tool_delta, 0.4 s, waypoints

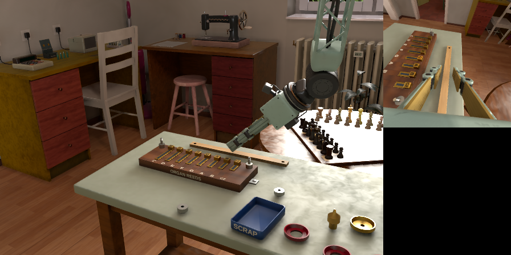R 128 516 1148, -62 69 37, 51 0 86, 40. Base. Camera 1326, -2 37 93, 100 4 0

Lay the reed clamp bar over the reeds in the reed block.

R485500514500500500500 B500500500
